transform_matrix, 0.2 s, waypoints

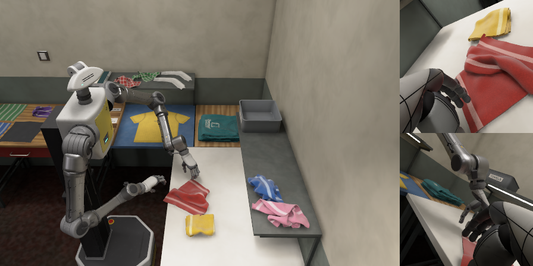R 355 12 89, 30 41 -86, 66 57 50, 57, tips 13 14 134, 24 88 135, 7 88 135, -11 88 131. L 544 138 63, -4 3 -100, -72 69 5, 61, tips 12 -13 134, 25 -90 136, 7 -90 135, -11 -90 131. Base. Camera 629 -1286 1485, -1 80 -61, 100 1 0
right matrix: -0.693 0.658 0.296 0.355 0.714 0.567 0.411 0.012 0.102 0.496 -0.862 0.089; gripper: 0.057; thumb: 0.013 0.014 0.134; index: 0.024 0.088 0.135; middle: 0.007 0.088 0.135; ring: -0.011 0.088 0.131
left matrix: -0.690 -0.723 -0.035 0.544 -0.724 0.689 0.034 0.138 0.000 0.049 -0.999 0.063; gripper: 0.061; thumb: 0.012 -0.013 0.134; index: 0.025 -0.090 0.136; middle: 0.007 -0.090 0.135; ring: -0.011 -0.090 0.131
base: 0.000 0.000 0.000

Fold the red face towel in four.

right matrix: -0.581 0.725 0.371 0.363 0.812 0.487 0.322 -0.005 0.053 0.488 -0.871 0.078
left thumb: 0.012 -0.012 0.134
